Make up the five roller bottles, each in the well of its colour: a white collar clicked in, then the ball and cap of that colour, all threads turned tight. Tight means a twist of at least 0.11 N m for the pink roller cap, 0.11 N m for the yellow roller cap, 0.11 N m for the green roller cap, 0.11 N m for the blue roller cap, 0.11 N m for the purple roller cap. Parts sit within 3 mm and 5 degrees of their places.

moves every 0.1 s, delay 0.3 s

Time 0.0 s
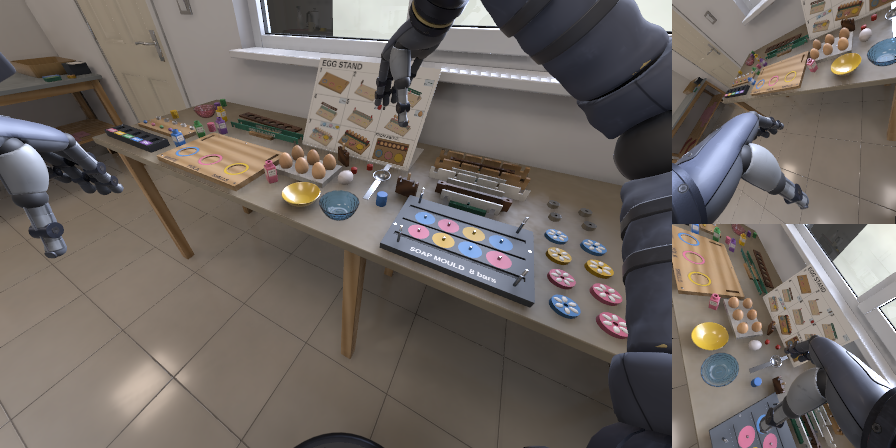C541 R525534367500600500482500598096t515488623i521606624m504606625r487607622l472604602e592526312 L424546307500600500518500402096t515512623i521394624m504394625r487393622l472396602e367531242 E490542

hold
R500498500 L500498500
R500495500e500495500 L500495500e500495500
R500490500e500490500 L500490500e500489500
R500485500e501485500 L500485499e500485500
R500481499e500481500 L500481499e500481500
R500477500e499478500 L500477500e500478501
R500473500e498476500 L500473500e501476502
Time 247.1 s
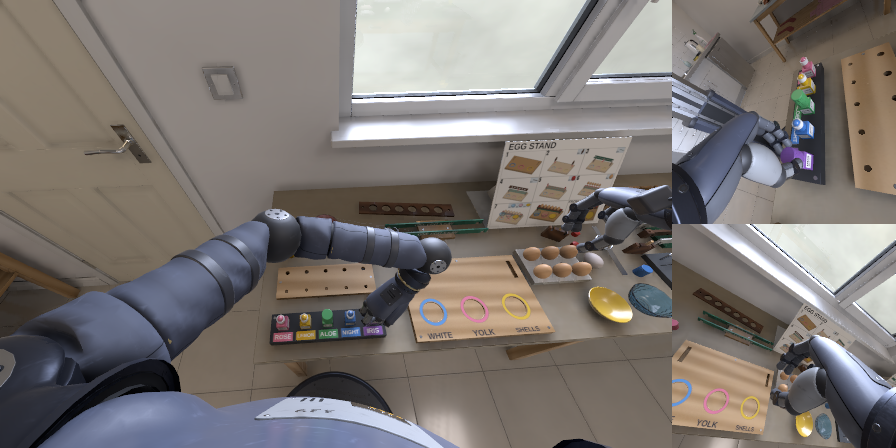C552 R609589312500600500515500599029t515525624i523569625m506569625r490540566l478539559e639548215 L525653301500600501580499560022t526471624i523433625m505436625r490457556l478458551e472588313 E509553

L505497528499459500500m501498500r500501506l501501503e483496507
L505500527500459500500t497500500r500501505l500500502
L505500525500459500500l500500502
L504500524500459499500r500500502
L503501523500459499500r500500501
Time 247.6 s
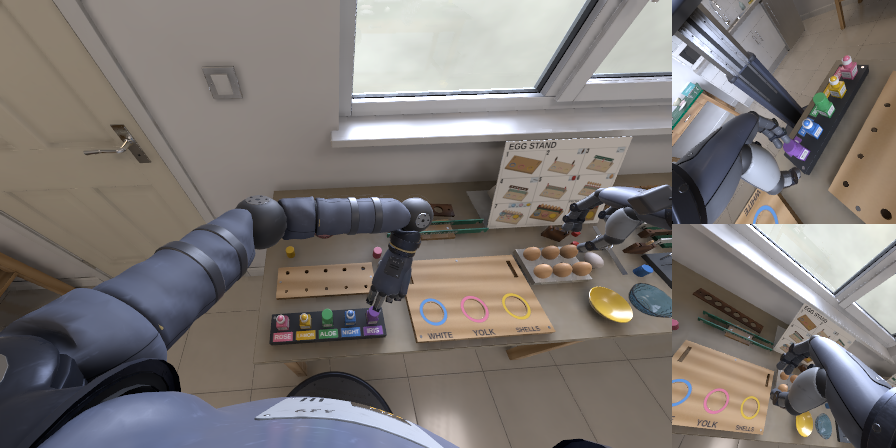C553 R609589312500600500515500599029t515525624i523569625m506569625r490540566l478539559e639548214 L527647312499600500527500596040t517481624i523426625m506426625r490459562l478460556e463586316 E509553

L504501523500459500500l501500501e472505500
L504501522500459500500e472504500
L504501522501459500500
L504503522501459500500
L504504521500458500500l500501501
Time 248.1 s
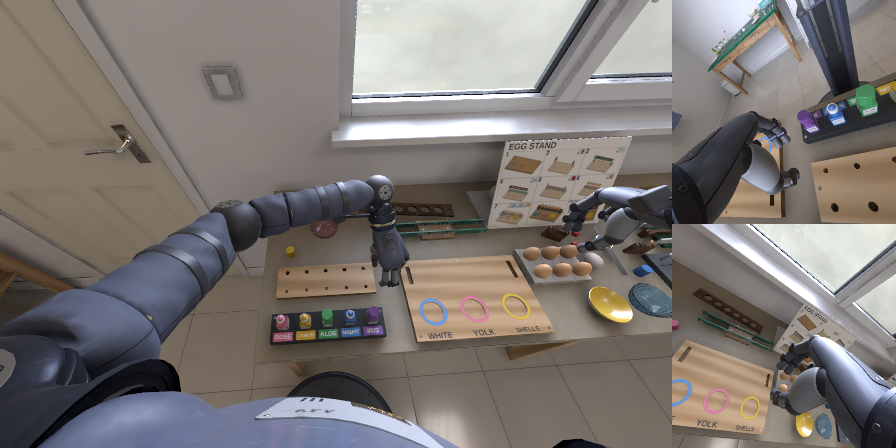C552 R609589312500600500515500599029t515525624i523569625m506569625r490540566l478539559e639548214 L530647326499600499450500587040t515480624i523426625m506426625r490460566l478460559e450589317 E509553

L504507521500458500500
L505509521501459500500
L505511520501459500500
L504513520501459500500
L504516520501459500500e500516489
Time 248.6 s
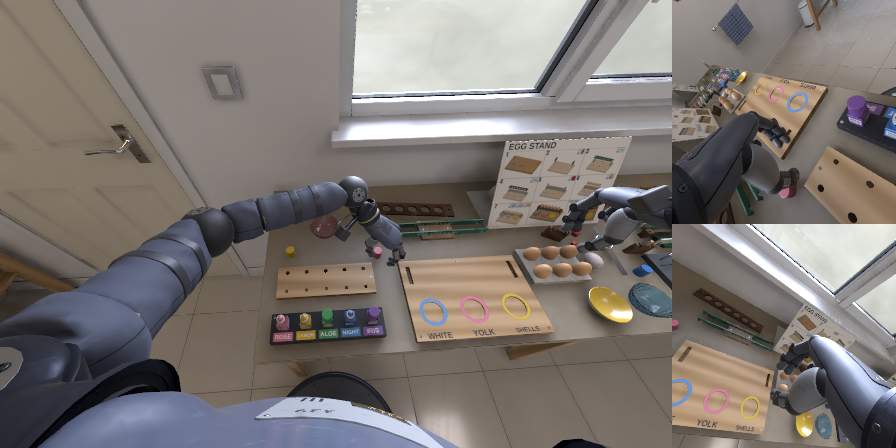C552 R609589312500600500515500599029t515525624i523569625m506569625r490540566l478539559e639548214 L532650338499600499403500525040t515480624i523426625m506426625r490460566l478461560e438593314 E509553

L504519520501459500500
L505522519501460500500
L505522516501465500500e519517488
L503519513501473501500e518512491
L502511507501486501500e512507495
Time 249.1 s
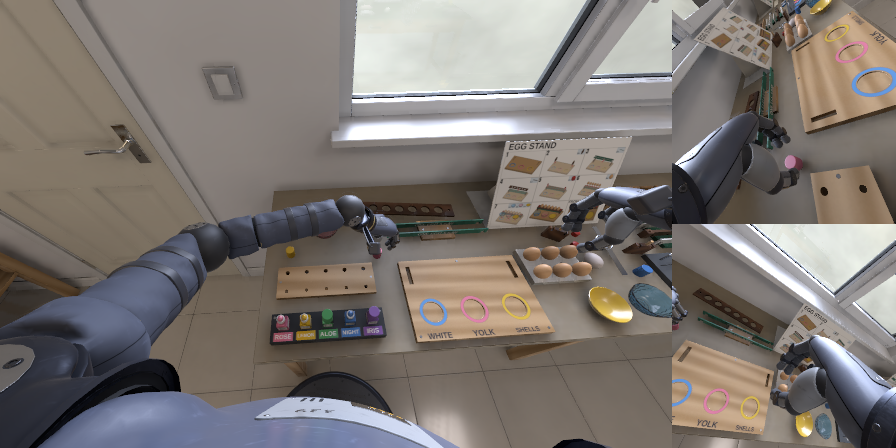C552 R609589312500600500515500599029t515525624i523569625m506569625r490540566l478539559e639548214 L534658350501600499413500450040t515480624i523426625m506426625r490460566l478461560e440601308 E509553

L501504502
hold
L499500499500500500500
L499502499
L498509501500499501500
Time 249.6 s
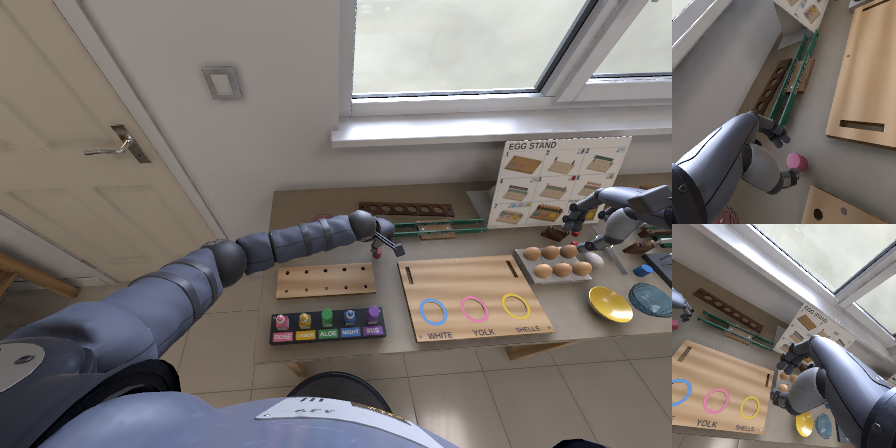C552 R609589312500600500515500599029t515525624i523569625m506569625r490540566l478539559e639548214 L535664354501600500434500425040t515480624i523426625m506426625r490460566l478461560e445604306 E509553

L497515501
L498516501
L499514501
L499508500
L500503499
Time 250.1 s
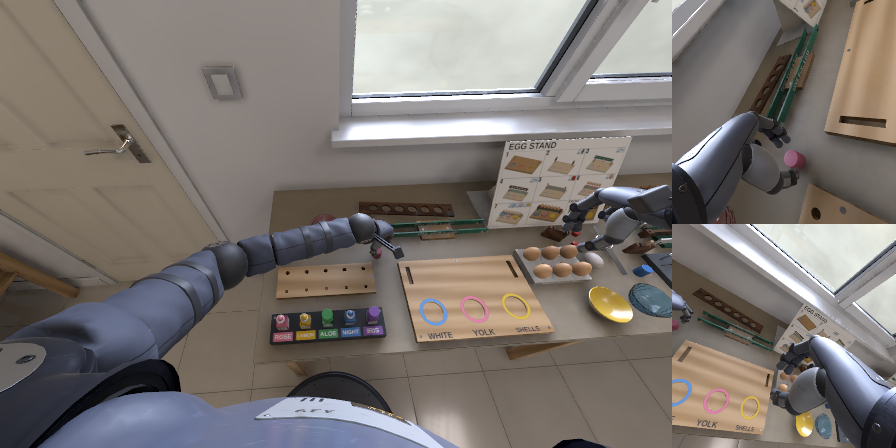C552 R609589312500600500515500599029t515525624i523569625m506569625r490540566l478539559e639548214 L534669355500600500435499424040t515480624i523426625m506426625r490460566l478461560e446606304 E509553

hold
hold
Lt500496500i500504500m500504500
Li500505500
Lt500496500m500504500
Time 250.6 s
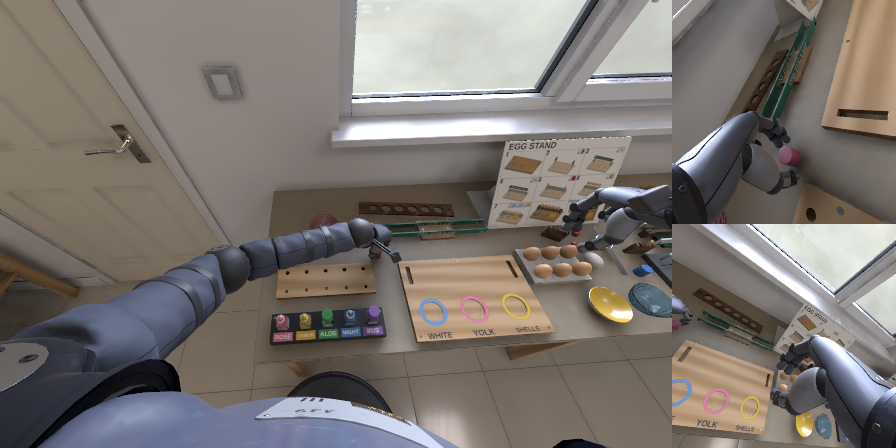C552 R609589312500600500515500599029t515525624i523569625m506569625r490540566l478539559e639548214 L534672355500600500435500424039t515480624i523426625m506426625r490460566l478461560e446607304 E509553

Lt499497500i500505500m500504500
Lt499497500i500505500m500504500
Lt500497500m500504500
Lt500497500i500505500m500505500
Lt500497500i500505500m500504500
Lt500501500i500505500m500505500
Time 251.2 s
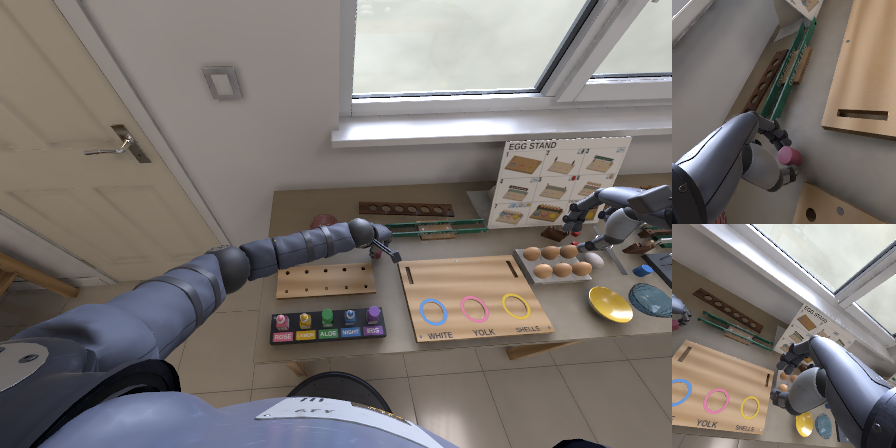C552 R609589312500600500515500599029t515525624i523569625m506569625r490540566l478539559e639548214 L534672355500600500435500424027t515475624i523434625m506432625r490460566l478461560e446607304 E509553

Lt500497499i500502499m500501499
Lt501487497i499504498m500504498r500500498l501499498
Lt502478494i499507497m500506497r500500497
L500498500t503478494i499509497m500508497l501499497
L500489500i499511497m499510497r500500497l501500497
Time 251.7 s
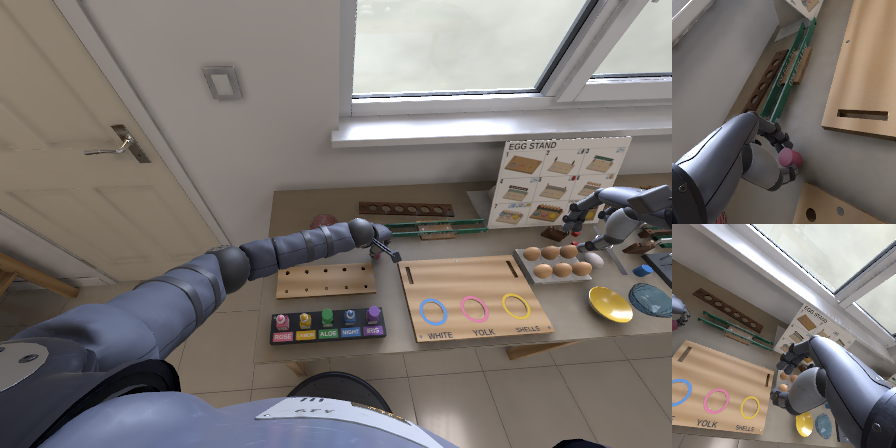C552 R609589312500600500515500599029t515525624i523569625m506569625r490540566l478539559e639548214 L534672355500600500435500424023t515475624i524438625m506437625r490460566l478461560e446607304 E509553

L500480500m499510496r500500497
L499477500l500500498
L499480500r500500497l500500498
L500487500
Lr500499497l500499498
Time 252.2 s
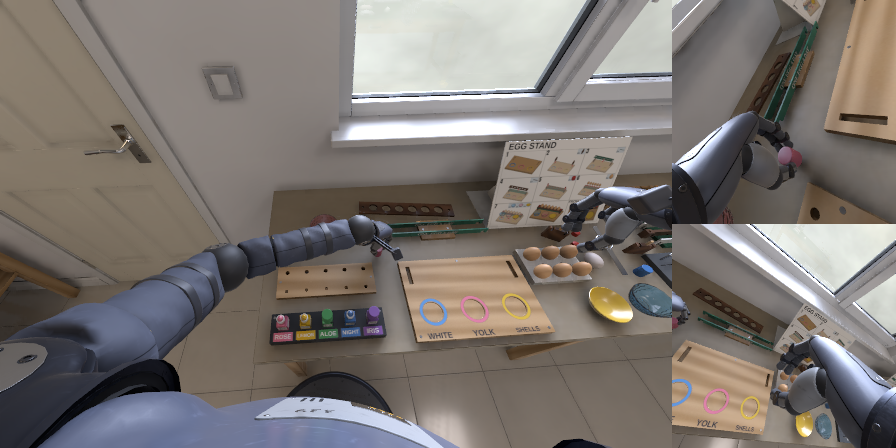C552 R609589312500600500515500599029t515525624i523569625m506569625r490540566l478539559e639548214 L534666355500600500435500424019t515471624i524438625m506437625r490460561l479461555e445605305 E509553

hold
hold
Lr500499498l500499498
hold
L500501500
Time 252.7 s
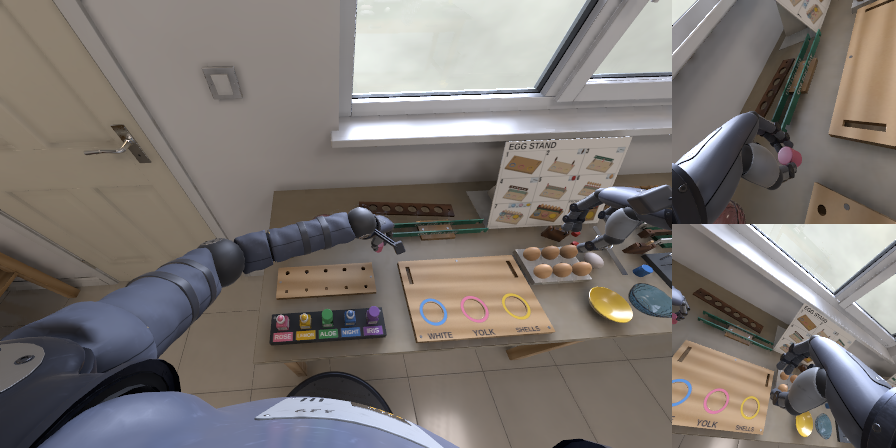C552 R609589312500600500515500599029t515525624i523569625m506569625r490540566l478539559e639548214 L534662355500600500435500424019t515472624i524438625m506437625r490459557l478459552e444604306 E509553

Lr500498499
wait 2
B496500500
B483500500
B468500500
B457500501
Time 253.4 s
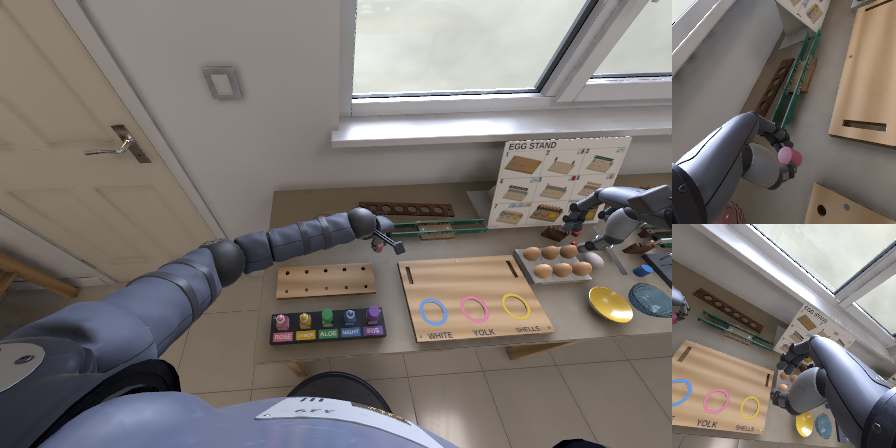C553 R609589312500600500515500599029t515525624i523569625m506569625r490540566l478539559e639548214 L534662354500600500435499424019t515472624i524438625m506437625r490457556l478459551e444604305 E509553

B456500501
L499498497501500500500 B463500501
B477500501
hold
hold
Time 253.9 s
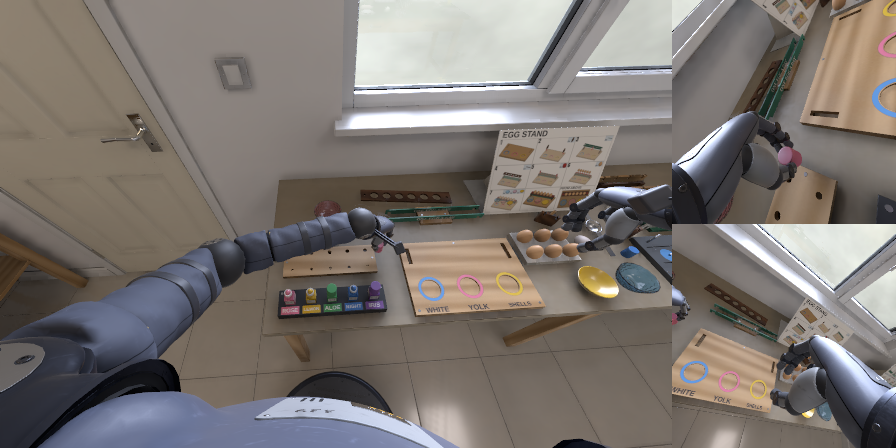C552 R610589313500600501515499599029t515525624i523569625m506569625r490540566l478539559e639548217 L534661356500600501435500424019t515472624i524438625m506437625r490457556l478459551e445605309 E509553

hold
hold
hold
Li497511496
hold
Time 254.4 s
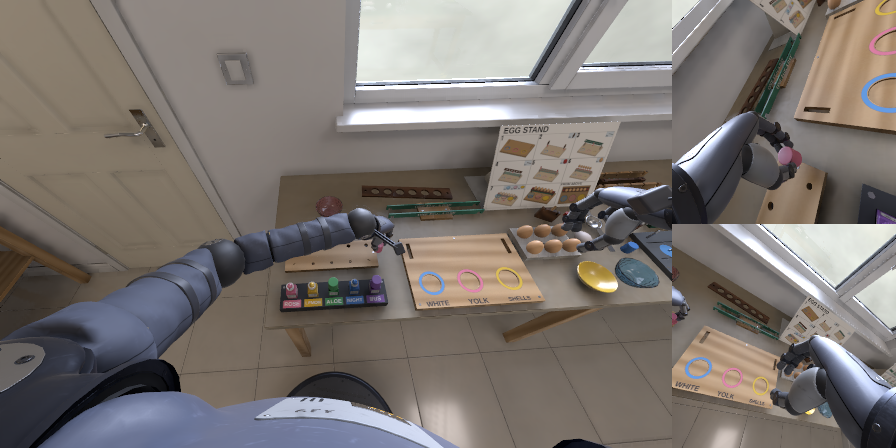C553 R609590312500600500515500599029t515525624i523569625m506569625r490540566l478539559e639548214 L534662354500600500435500424019t515472624i524438625m506437625r490457556l478459551e444604305 E509553

hold
hold
hold
L494490496500497500500
L486481492500494500500
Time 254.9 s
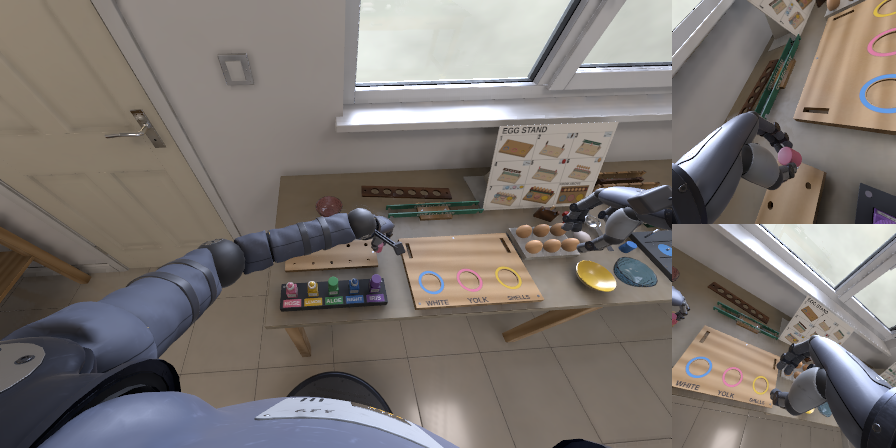C553 R609589312500600500515500599029t515525624i523569625m506569625r490540566l478539559e639548214 L534662354500600500435500424019t515472624i523438625m506437625r490457556l478459551e444604305 E509553

L475476488500489500500
L466475482500484500500m500508497
L459479478500481500500
L455486476500479500500
L454492475499478501500e469507482
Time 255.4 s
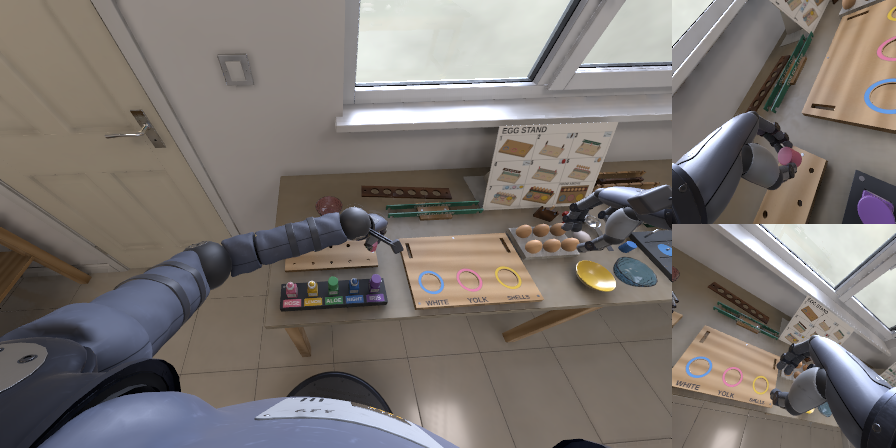C553 R609589312500600500515500599029t515525624i523569625m506569625r490540566l478539559e639548214 L524652349500600500448500415019t515472624i523438625m506437625r490457556l478459551e434606303 E509553

L453496474499477501500e471506481
L453498475500476501500e473507479
L453499474500476501500e475507477
L453498474499477500500e475504477
L453498474499478500500t502480493e474502476
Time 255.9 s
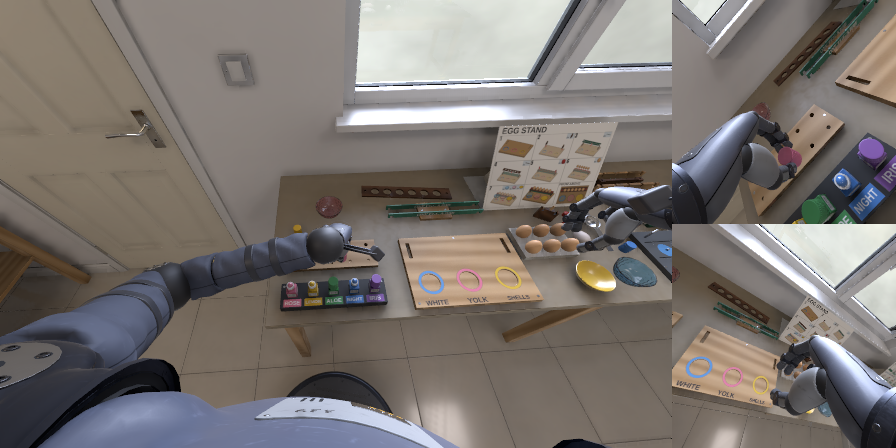C552 R609589312500600500515500599029t515525624i523569625m506569625r490540566l478539559e639548214 L499648335500600500487501401019t515472624i523438625m506437625r490457556l478459551e417610293 E509553

L454499475500481501500e473499477
L457499477500484501500
L466499482499488501500
L477499487499492501500
L489500494
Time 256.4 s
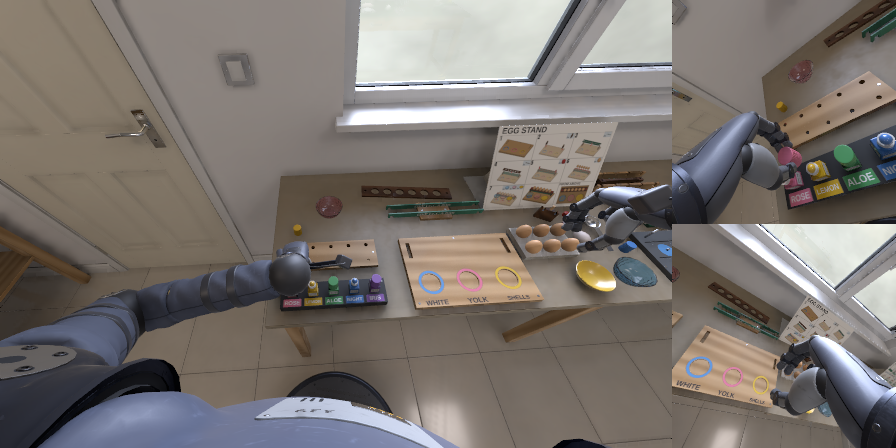C552 R609589312500600500515500599029t515525624i523569625m506569625r490540566l478539559e639548214 L475646322501600501525501403019t515471624i523438625m506437625r490457556l478459551e402610280 E509553

hold
hold
L500500500
L500501500
L499507501
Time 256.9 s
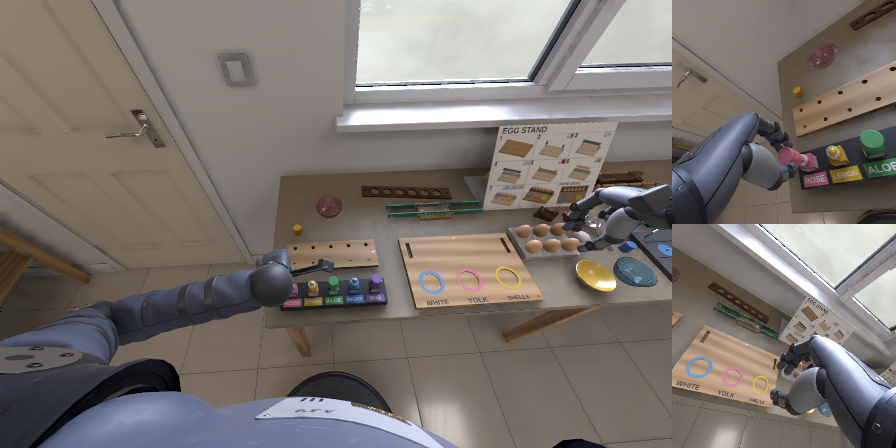C552 R609589312500600500515500599029t515525624i523569625m506569625r490540566l478539559e639548214 L469646318500600500531500405019t515471624i523438625m506437625r490457556l478459551e398609276 E509553

L499514503500500499500
L499517502
L500516501500500499500
L500514500
L500514499
L500511500500500500500
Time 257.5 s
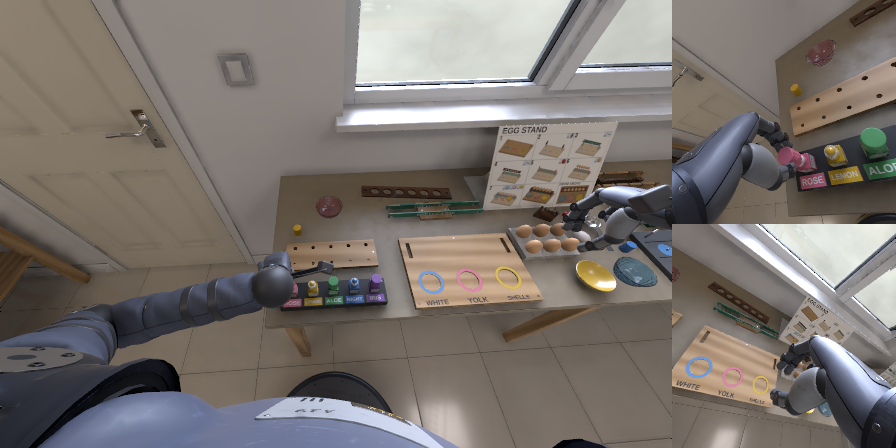C552 R609589312500600500515500599029t515525624i523569625m506569625r490540566l478539559e639548214 L468652319501600500531500405019t515472624i523438625m506437625r490457556l478459551e397609274 E509553

hold
hold
hold
L500501500500524500500e477477504
L500501500500549500500
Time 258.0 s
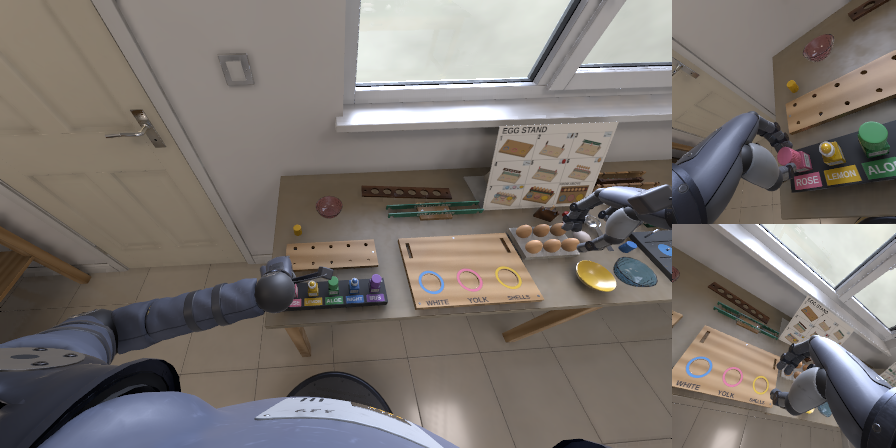C552 R609589312500600500515500599029t515525624i523569625m506569625r490540566l478539559e639548214 L469656319502600500531500405019t514472624i523438625m506437625r490457556l478459551e397610273 E509553

L499501500499558500500
L499501499499557499500
L499501500500551499500
L500501500500544499500
L500501500499540499500t501480494
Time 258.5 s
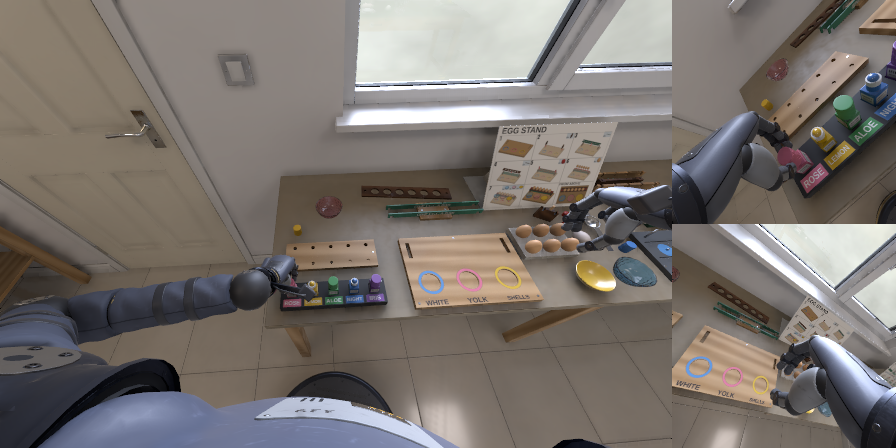C552 R610589312500600500515500599029t515525624i523569625m506569625r490540566l478539559e639548215 L469656319500600499465499407019t515472624i523438625m506437625r490457556l478459551e382591276 E509553

L499501500499537499500e500474521
L499501500500533499500
L499501500500532500500
L499501501500532500500
L500501501500534500500
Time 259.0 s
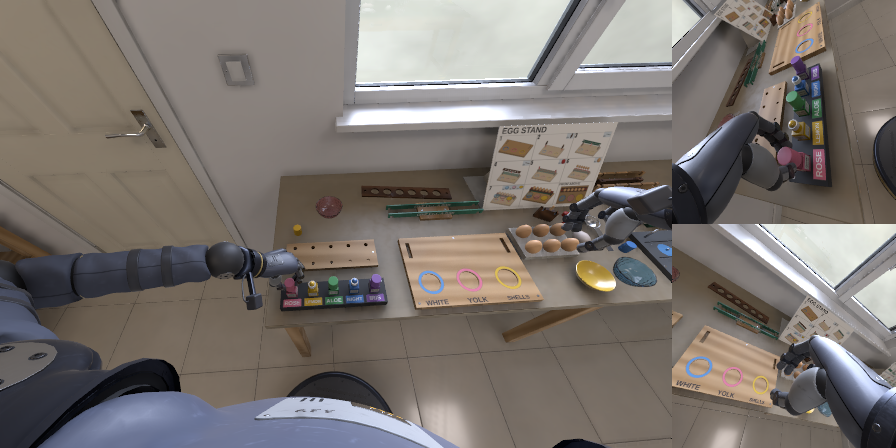C552 R609589312500600500515500599029t515525624i523569625m506569625r490540566l478539559e639548215 L468656319500600498409499458019t515472624i523438625m506437625r490457556l478459551e379576284 E509553

L500501500500536500500
L500501500499538500500e518504521
L500501501499546500500
L500501501499555500500
L501501500499558500500e539507533
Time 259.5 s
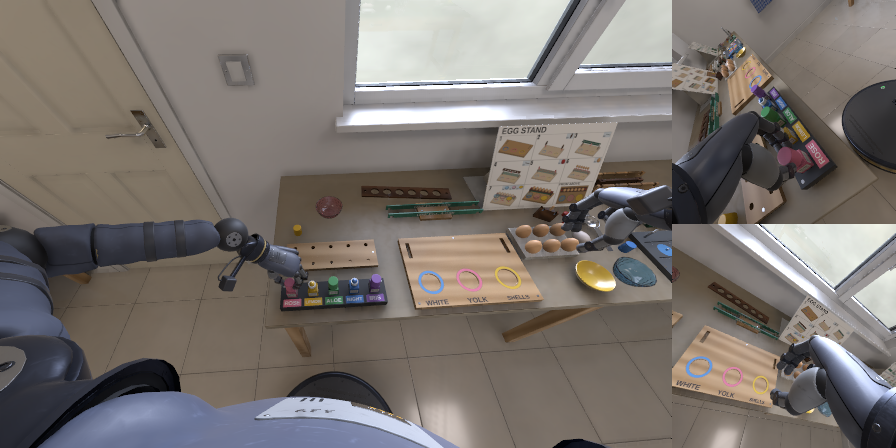C552 R609589312500600500515500599029t515525624i523569625m506569625r490540566l478539559e639548215 L468656319499600499402499520019t515472624i523438625m506437625r490457556l478459551e385575294 E509553

L501501500500559500500
L500501500500559500500
L501501500499559500500e543499526
L501501500499559500500e542492525
L501501500500559501500
